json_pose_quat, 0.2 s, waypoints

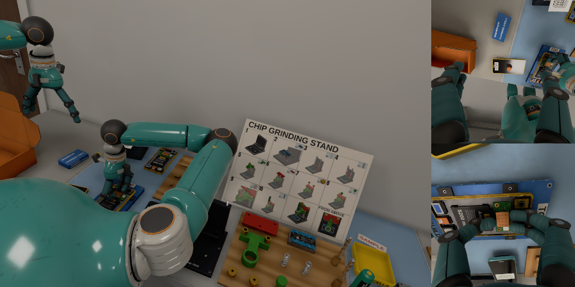R 383 -4 24, -1 0 -100, 98 -18 -1, 20, tips 0 -20 130, 12 18 131, -12 18 131. L 436 213 242, 0 0 -100, 0 -100 0, 126, tips 0 75 145, 12 -74 147, -12 -74 147. Base. Camera -237 -314 687, 84 4 -54, 14 -98 16
{"right": {"position": [0.383, -0.004, 0.024], "rotation": [0.001, -0.767, -0.641, 0.003], "gripper": 0.020, "thumb": [0.000, -0.020, 0.130], "index": [0.012, 0.018, 0.131], "middle": [-0.012, 0.018, 0.131]}, "left": {"position": [0.436, 0.213, 0.242], "rotation": [0.000, 1.000, 0.001, 0.000], "gripper": 0.126, "thumb": [0.000, 0.075, 0.145], "index": [0.012, -0.074, 0.147], "middle": [-0.012, -0.074, 0.147]}, "base": [0.000, 0.000, 0.000]}

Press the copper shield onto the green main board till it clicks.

{"right": {"position": [0.383, -0.004, 0.026], "index": [0.012, 0.017, 0.131], "middle": [-0.012, 0.017, 0.131]}}
